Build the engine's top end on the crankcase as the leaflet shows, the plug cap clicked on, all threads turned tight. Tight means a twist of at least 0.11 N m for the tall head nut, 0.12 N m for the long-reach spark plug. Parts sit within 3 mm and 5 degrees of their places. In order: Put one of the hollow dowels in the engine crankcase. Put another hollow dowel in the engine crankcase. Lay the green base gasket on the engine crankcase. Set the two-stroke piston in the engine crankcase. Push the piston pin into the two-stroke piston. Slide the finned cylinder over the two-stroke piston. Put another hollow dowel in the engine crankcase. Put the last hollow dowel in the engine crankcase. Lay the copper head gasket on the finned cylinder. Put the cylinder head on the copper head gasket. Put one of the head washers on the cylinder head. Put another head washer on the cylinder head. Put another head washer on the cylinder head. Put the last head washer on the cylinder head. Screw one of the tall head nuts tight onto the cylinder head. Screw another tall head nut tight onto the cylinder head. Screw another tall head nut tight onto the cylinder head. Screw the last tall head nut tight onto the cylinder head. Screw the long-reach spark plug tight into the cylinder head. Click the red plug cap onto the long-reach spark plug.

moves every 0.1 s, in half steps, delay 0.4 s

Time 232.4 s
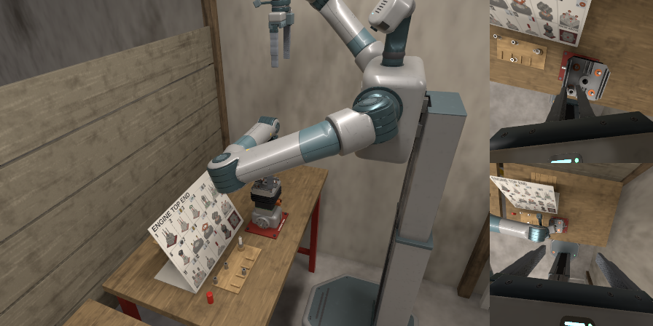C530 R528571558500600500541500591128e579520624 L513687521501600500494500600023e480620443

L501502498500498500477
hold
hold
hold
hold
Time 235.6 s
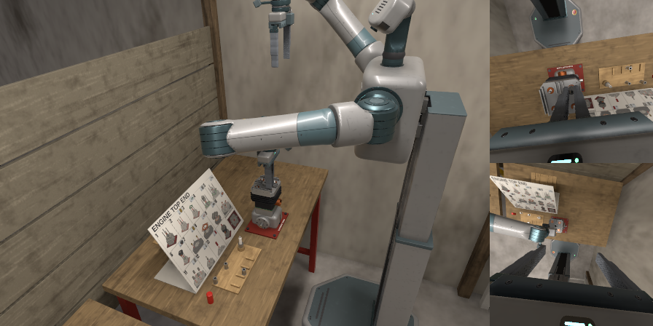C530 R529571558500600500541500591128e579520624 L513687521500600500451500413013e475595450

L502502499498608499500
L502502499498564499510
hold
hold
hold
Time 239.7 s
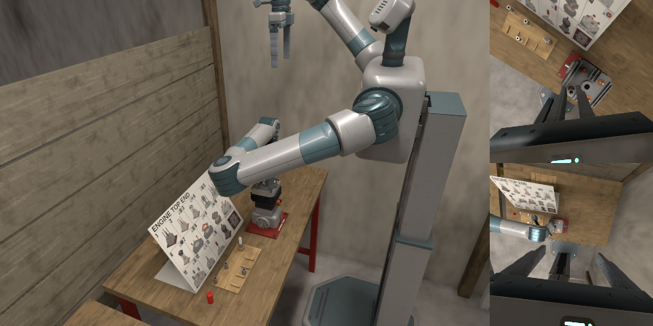C530 R528571558500600500541500591128e579520624 L513688521500600500468500595023e480622443

L502502501500500500500
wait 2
L502502501500544500500
L502502501500590500500
L502502501500628500500
L502502501500644500500e490464506
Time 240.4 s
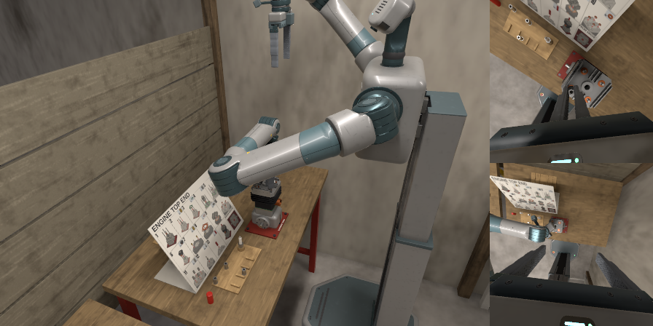C530 R528571558500600500541500591128e579520624 L513688521500600500467500594013e480622443

L502502501500650500500
L502502499500652500500
L502502499499654502500e490458507
L502502499499654502500
L502502499499654502500
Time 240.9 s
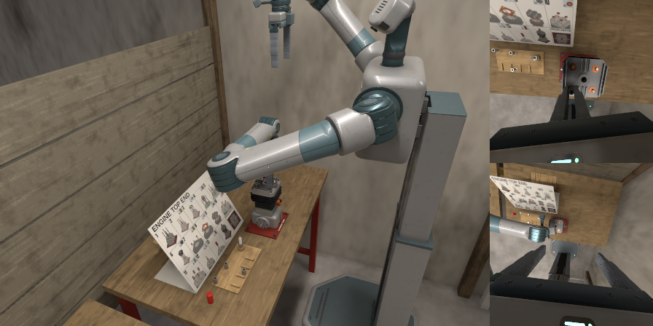C530 R528571558500600500541500591128e579520624 L513688521500600500520500598013e479619444

L502502499499654502500
L502502499499654502500e494462515
L502502499498654501500
L502502499498654501500
L502502499498652501500
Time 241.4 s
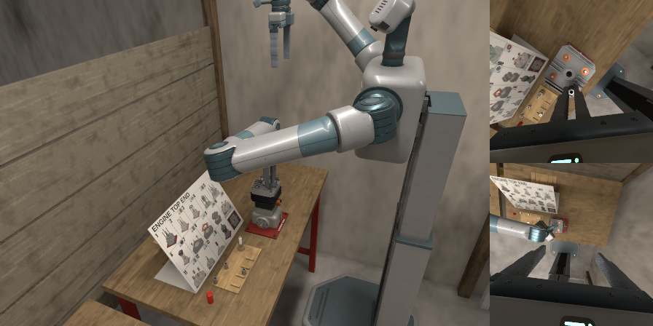C530 R528571558500600500541500591128e579520624 L513688521500600500597500526013e477611445

L501502498498652499500e495464511
L501502498500654500500
L501502498500654500500
L501502498500654500500e497462512
L501502498499654502500
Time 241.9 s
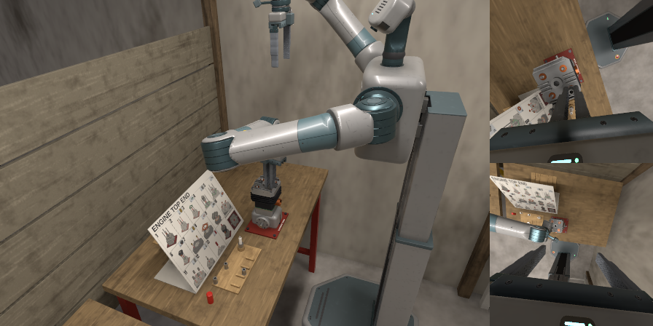C530 R529571558500600500541500591128e579520624 L513688521500600500573500431013e476604447

L500502500499654502500
L500502500499654502500
L500502500499652502500e499464518
L500502500499654502500
L500502500499654502500
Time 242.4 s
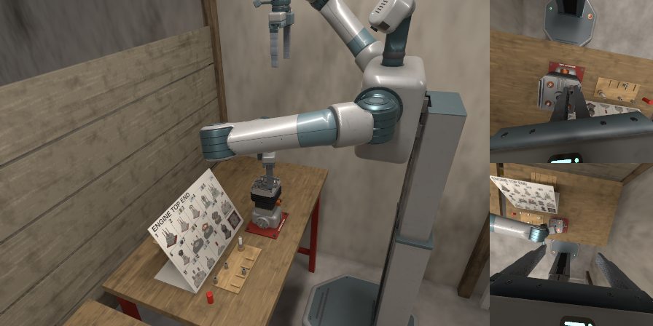C530 R529571558500600500541500591128e579520624 L513688521500600500490500401013e475598449

L500502500499654502500
L502502501499646502500
L502502501499608502500e500476515
L502502501499564502510
hold
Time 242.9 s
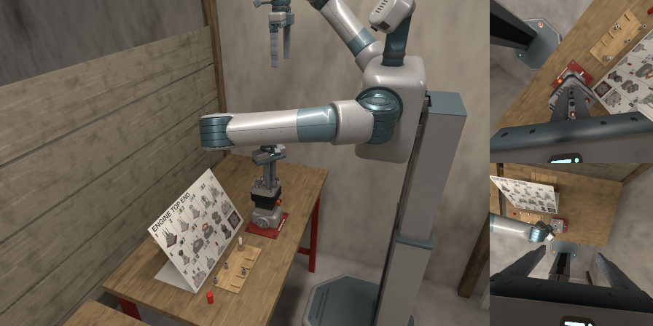C530 R529571558500600500541500591128e579520624 L513688521500600500406501466013e475591451

hold
hold
hold
hold
L502500499500454500500
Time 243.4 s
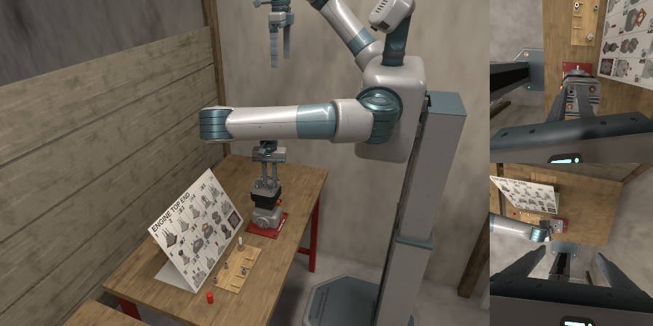C530 R528571558500600500541500591128e579520624 L513688521500600500402500522023e475587454

L502500499500410500500
L502502499502372501500e499524487
L500502500502356501500
L501502498502348501500
L502500499500346500500
L502500499500346500500
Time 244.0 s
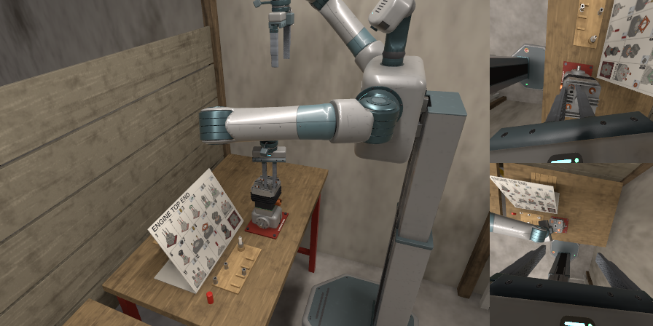C530 R529571558500600500541500591128e579520624 L513688521500600500400500506023e475588453

L502502499500346500500e501534488
L502502499502346501500
L502502501502344501500
L502500501502344501500e503532488
L502502501502346501500
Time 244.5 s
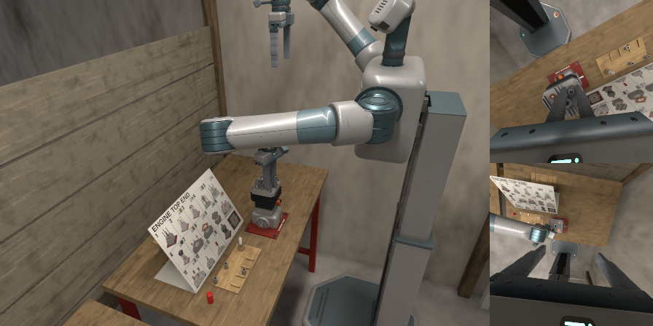C530 R528571558500600500541500591128e579520624 L513688521500600500440500420023e475594451

L500500500502346501500
L502502499500346500500
L502500499500346500500e504534487
L502502499500346500500
L502502499502346501500
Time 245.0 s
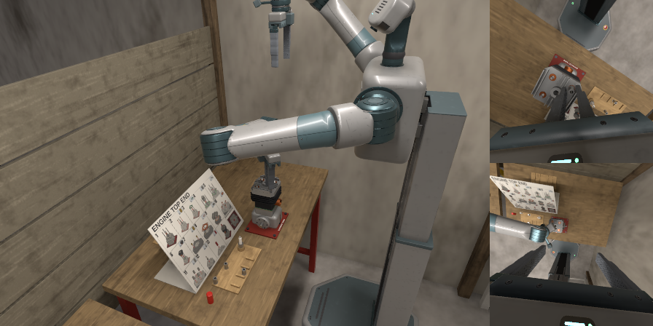C530 R528571558500600500541500591128e579520624 L513688521500600500537500407023e475601448

L502502501502346501500e507536490
L502502501502344501500
L502500499500344500500
L502500499500344500500e508536492
L502502499500346500500
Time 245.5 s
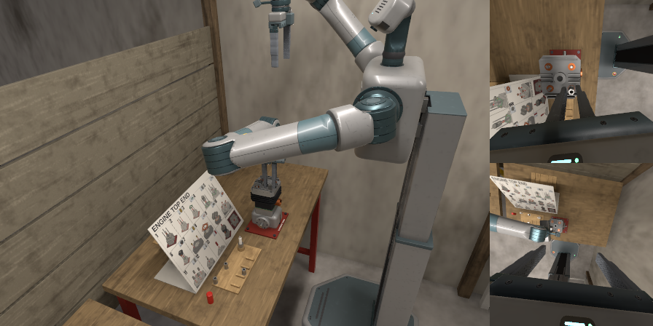C530 R528571558500600500541500591128e579520624 L513688521500600500598500483023e476608446

L502502499500346500500
L500502500500346500500e510536494
L502502501500346500500
L502502501499354502500
L502500499499390502500
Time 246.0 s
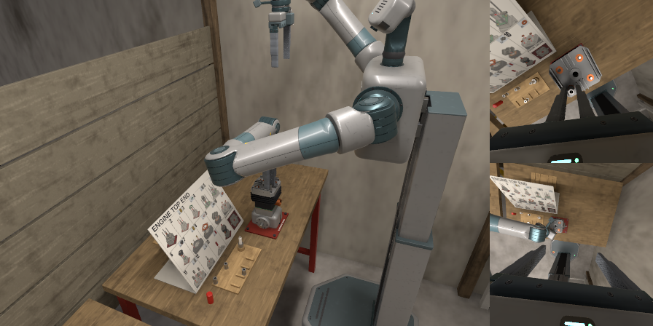C530 R528571558500600500541500591128e579520624 L513688521500600500566500575023e478615444

L502500499
hold
hold
hold
L502502501500500500477
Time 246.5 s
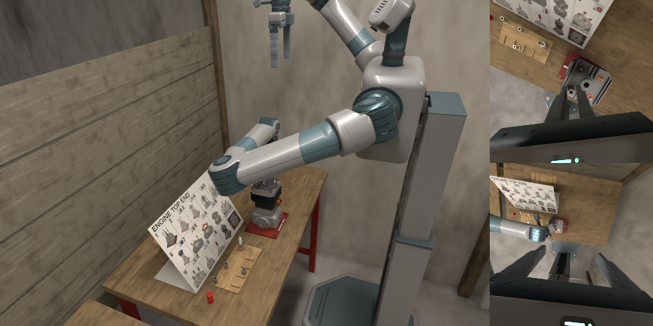C530 R528571558500600500541500591128e579520624 L513688521500600500475500597023e480622443

hold
hold
hold
hold
hold
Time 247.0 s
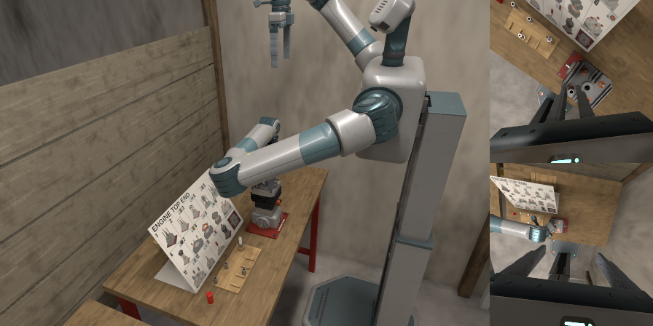C530 R528571558500600500541500591128e579520624 L513688521500600500463500593022e480623443

L502502501502544501500
L502502501500588500500e490472499
L502502501500626500500
L502502501500640500500
L502502501500646500500
L502502501500648500500e490462506
L502502501500650500500
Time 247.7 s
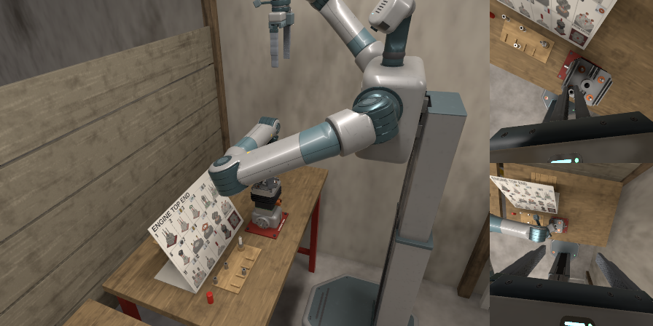C530 R528571558500600500541500591128e579520624 L513688521500600500488500599013e480622444

L502502499500650500500
L502502499500650500500e492460508
L502502499500650500500
L502502499498650499500
L502502499498650501500
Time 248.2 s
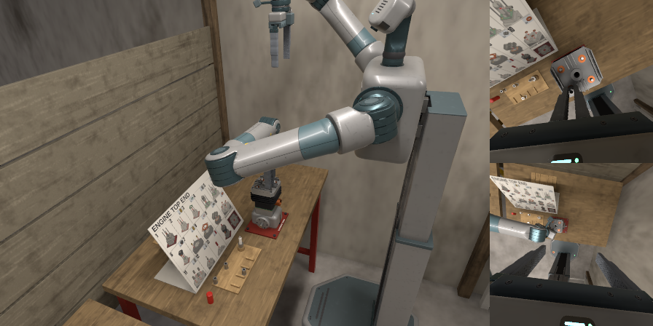C530 R529571558500600500541500591128e579520624 L513688521500600500575500566013e478615444

L502502499499650502500e494462513
L502502501499652502500
L502502499500652500500
L502502499499650502500
L502502499499650502500
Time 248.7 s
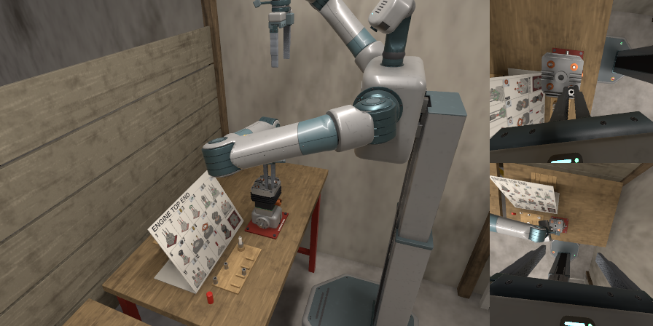C530 R528571558500600500541500591128e579520624 L513688521500600500596500474013e476608446

L502502499499650502500e496466513
L502502501498650501500
L502502501498650501500
L502502501499650502500e498464516
L502502501500644500500
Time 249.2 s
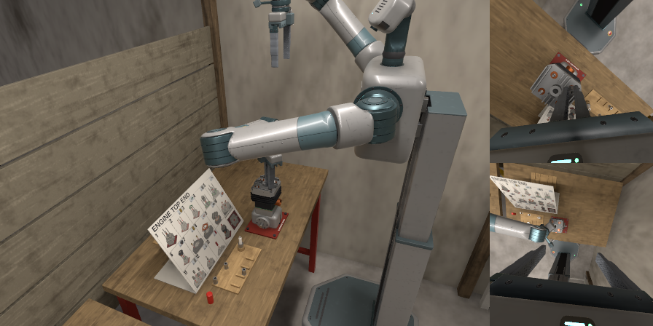C530 R528571558500600500541500591128e579520624 L513688521500600500540500408013e475601447

L501502498500608500500
hold
hold
hold
L502500499500506500500
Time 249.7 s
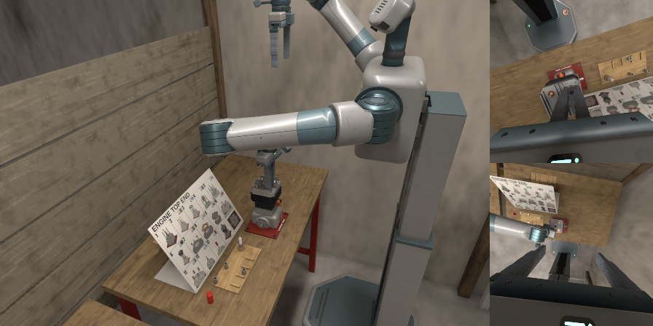C530 R529571558500600500541500591128e579520624 L513688521500600500439500421013e475595450

hold
hold
hold
L502500499500502500511
hold
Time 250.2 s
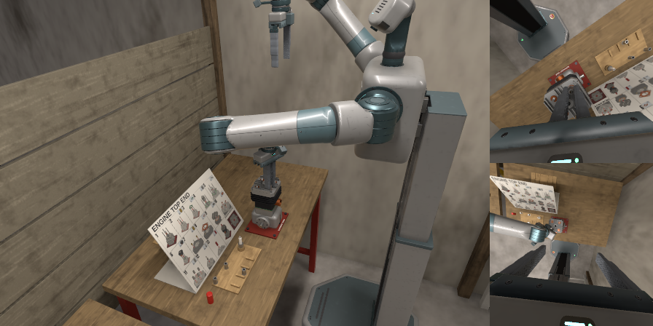C530 R529571558500600500541500591128e579520624 L513688521500600500425500434014e475593451

hold
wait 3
L502482501500498500500
L499464496500492500500
L487452471500472500500
L475456441500448500500
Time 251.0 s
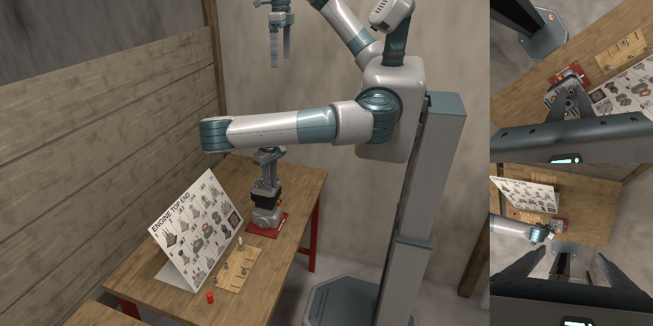C530 R528571558500600500541500591128e579520624 L513688521500600500424500435025e475593451

L459476409500428500500e510484382
L449500388500418500500e519500360
L442518374500414500500e529510346
L439528369500412500500e540516343
L439530369500410500500
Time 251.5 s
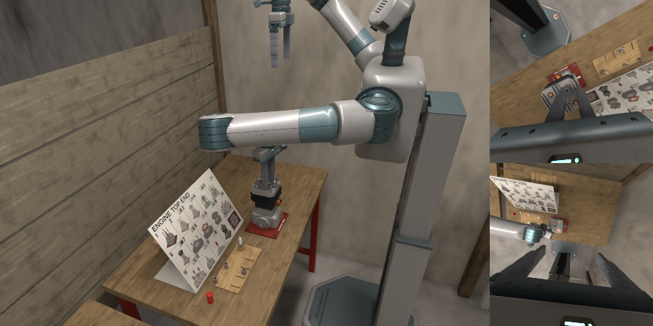C530 R529571558500600500541500591128e579520624 L511681517500600500436500423025e475589446

L441532369500410500500
L441534369500410500500
L441540371498410501500
L442552375498412501500
L446568383498412501500e560522405
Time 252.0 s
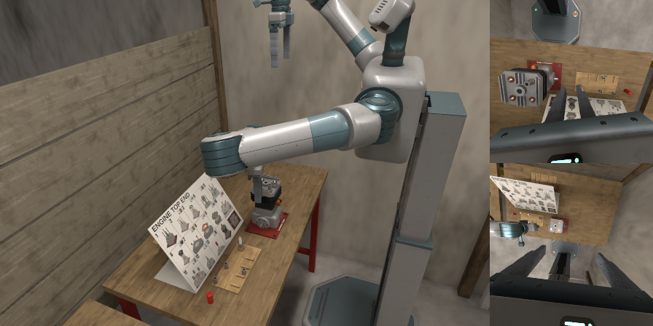C530 R528571558500600500541500591128e579520624 L499684493500600501488501401025e481590417

L452588397500412500500
L460606414500410500500
L471624434500410500500
L480634453499414502500
L489636472499430502500e498562516
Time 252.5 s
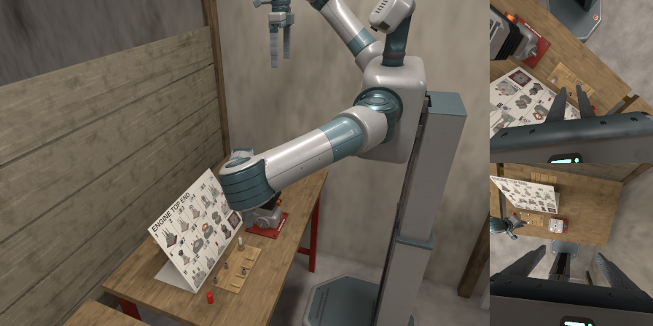C530 R528571558500600500541500591128e579520624 L489692471500600500541500409025e493595392

L496630486499450502500e490560528
L500610494499472502500e487550532
L502584499
L504552499
hold
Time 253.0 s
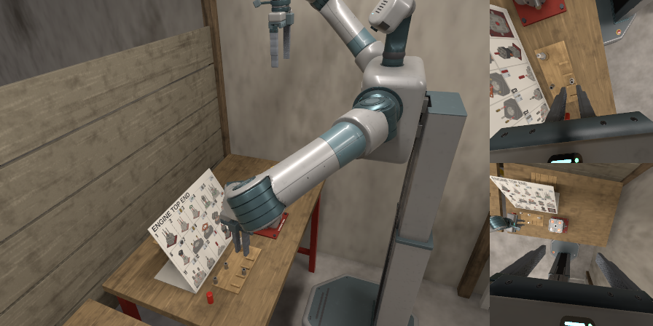C530 R528571558500600500541500591128e579520624 L483718458501600500586499449025e498605387

L502510501
hold
hold
hold
hold
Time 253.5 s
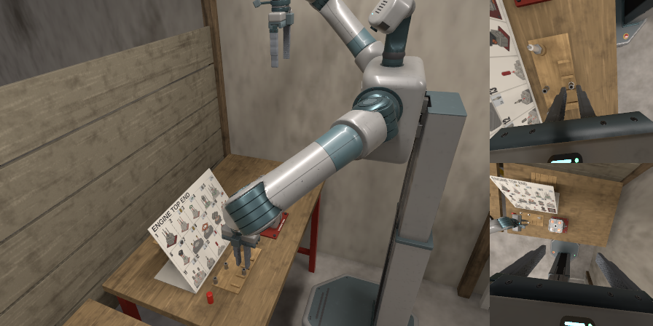C530 R528571558500600500541500591128e579520624 L483731457500600500590500456025e496612391

hold
hold
L501500502
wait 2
L502518501500498500500
L504536499
L504548499
L504548499500498500500
L502534499
hold
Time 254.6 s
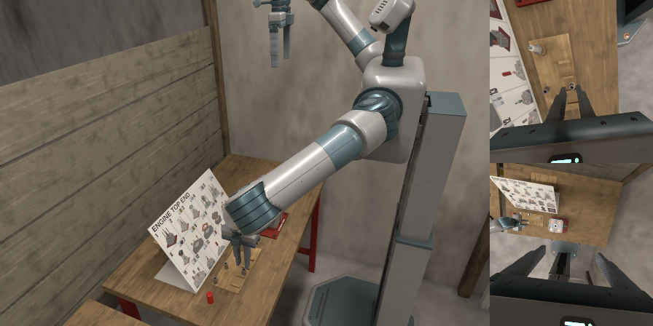C530 R528571558500600500541500591128e579520624 L482731458500600500590500457025e496612392

hold
L502502501
hold
L502500501500500500475
hold
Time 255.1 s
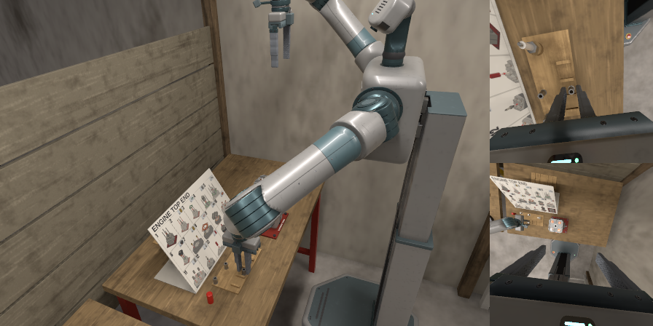C530 R528571558500600500541500591128e579520624 L483739457500600500591500458025e496617394

hold
hold
hold
hold
L502482501
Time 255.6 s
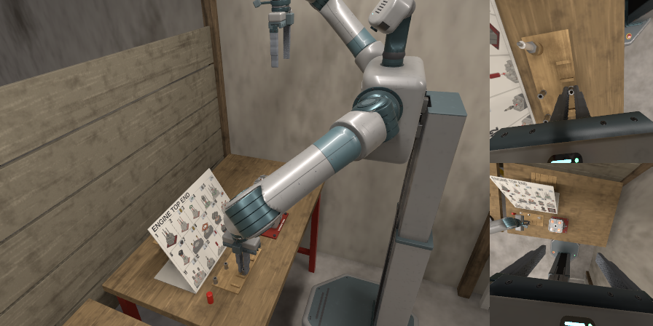C530 R528571558500600500541500591128e579520624 L483739457500600500591500458013e496617394

L502458501
L503424505
L505396512e506448471
L511376522e502442478
L514368537e495440488
L517370557e483446508
L522378575500494500500
L529394589500466500500
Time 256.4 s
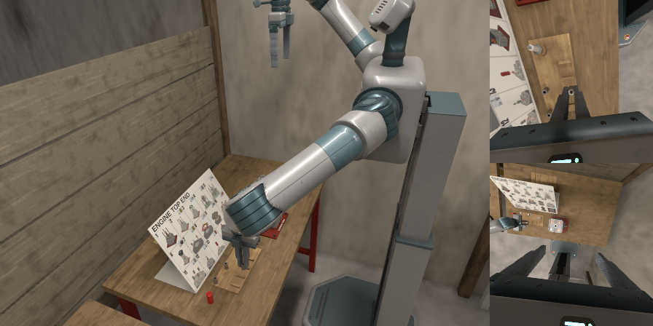C530 R528571558500600500541500591128e579520624 L483730458500600500591500458013e497612391

L532408599500432500500
L534424607500400500500
L534436614500382500500e449500592
L536444616500374500500e450506604
L535446618500372500500e452506611
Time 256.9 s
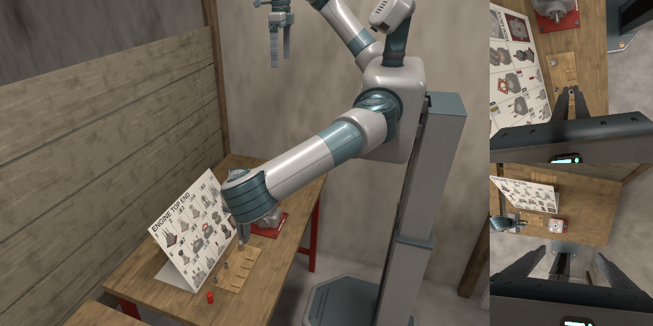C530 R528571558500600500541500591128e579520624 L485708467500600500591500459013e494603392

L537448619502370501500e458510613
L539448621502370501500e461510616
L539448621502368501500e465506617
L537448620502368501500e470504622
L537448620502368501500e475504624
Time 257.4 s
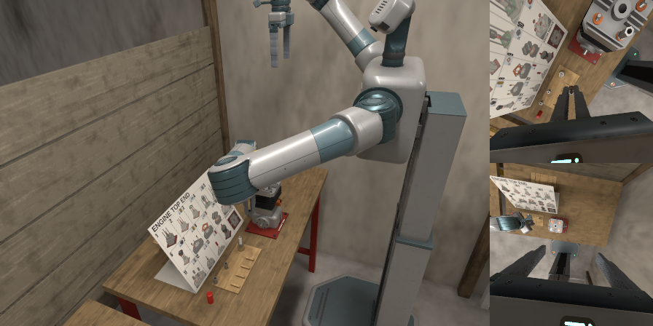C530 R528571558500600500541500591128e579520624 L492693490500600499594500533013e484603409

L537450620500370500500e480500629
L537450620500370500500e486502629
L537458619500370500500e493502629
L535488610502372501500e502518619
L531522596502378501500e508538598
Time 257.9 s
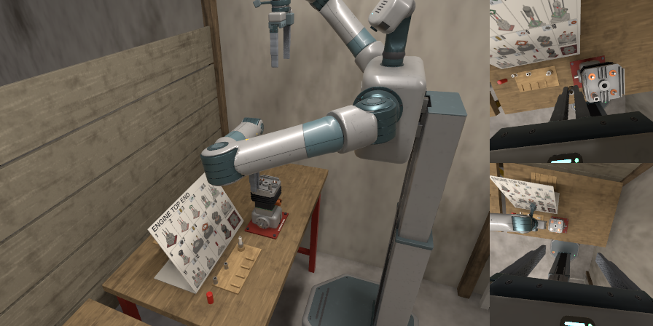C530 R528571558500600500541500591128e579520624 L498682513500600500536500593013e478604432

L523548567502400501500e511546570
L512554537502424501500
L506540514502454501500
L503524503
hold
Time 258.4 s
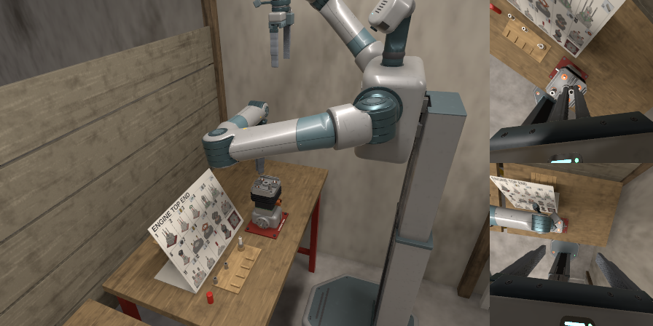C530 R529571558500600500541500591128e579520624 L504677536500600499454501589013e476606456

hold
hold
hold
hold
hold
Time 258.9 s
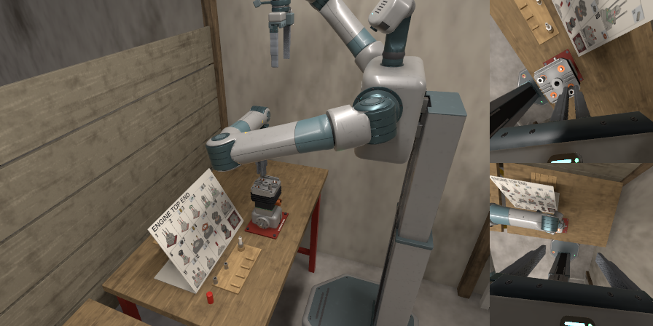C530 R528571558500600500541500591128e579520624 L505684540500600500427500568013e477612461

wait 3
L502504499
L502508499
L502512499
L501514498
L501514498
L502514499500506500500
L502512499500544500500
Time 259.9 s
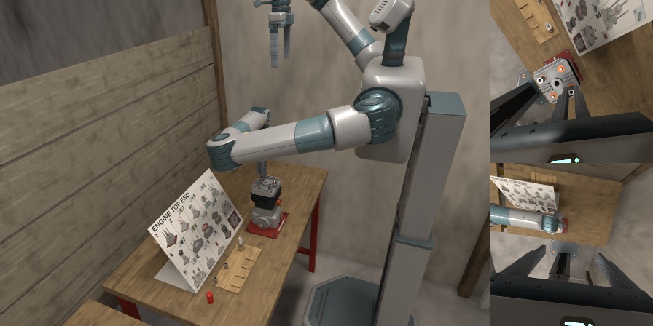C530 R528571558500600500541500591128e579520624 L506685540500600500427500568013e477612460

L502508501499588502500
L502506501499626502500
L502506501500644500500e495472505
L502506501500652500500
L502506501500654500500
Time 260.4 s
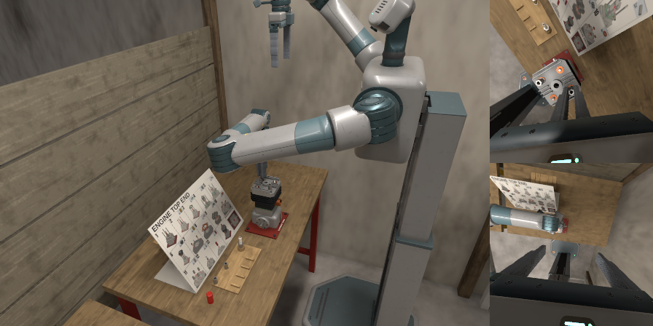C530 R529571558500600500541500591128e579520624 L505687540500600500434500575013e478613460

L502506501499654502500e495468509
L502506499499654502500
L502506499499656502500
L502506499498656499500
L502506499498656499500
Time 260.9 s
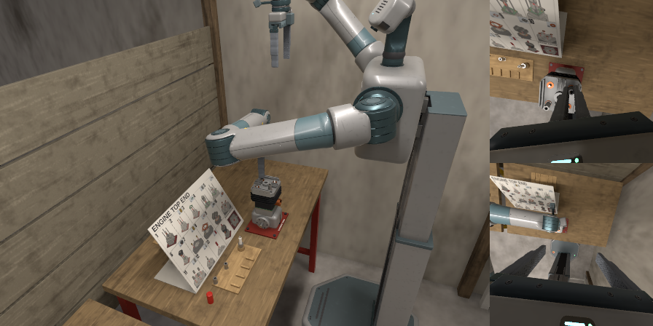C530 R529571558500600500541500591128e579520624 L505687540500600500512500599013e477608461

L502506499498656501500e497472510
L502506499499656502500
L502506499499656502500
L502506499498654501500
L502506499498654501500e499478510
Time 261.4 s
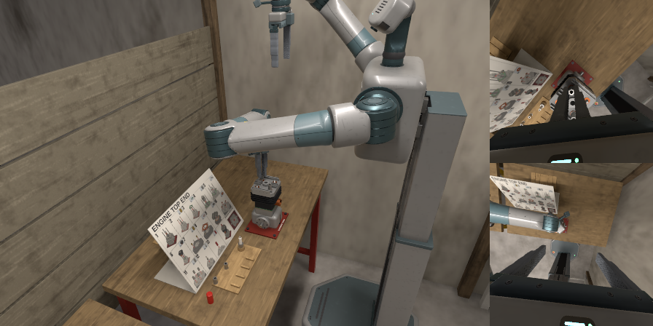C530 R529571558500600500541500591128e579520624 L506687541500600500595500533013e476603463

L502506499498654501500
L502506499499656502500
L501506496500656500500e501476511
L501506496500656500500
L501506498499656502500
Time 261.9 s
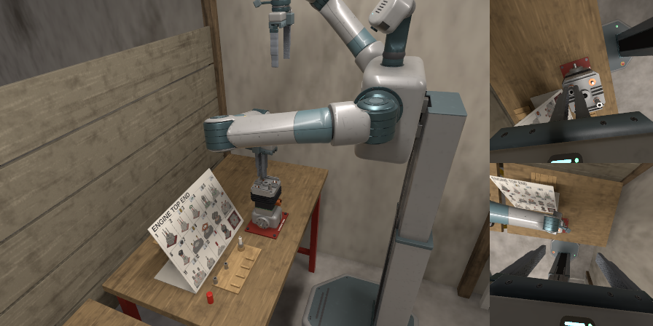C530 R529571558500600500541500591128e579520624 L506687541500600500577500437013e476598464

L501506498499656502500
L501506498499656502500
L501506498499654502500
L501506498498654501500e499480510
L501506498498654501500
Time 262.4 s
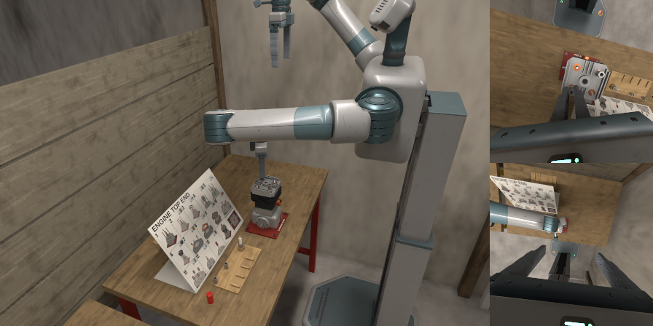C530 R529571558500600500541500591128e579520624 L506687540500600500486500401013e476594465

L501506498498656501500
L501506498500648500500e502478509
L501506498500610500500
L501506498500566500510
hold
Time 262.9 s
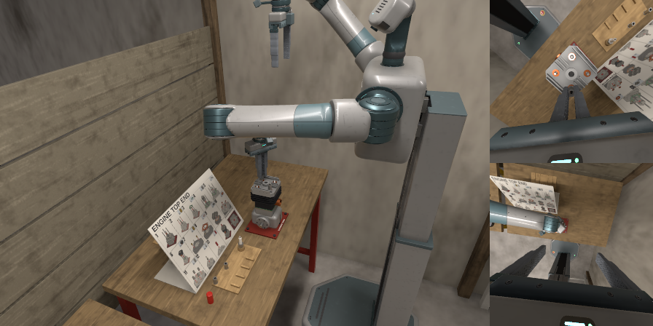C530 R529571558500600500541500591128e579520624 L506687540500600500409500459013e476590467

hold
hold
hold
hold
hold
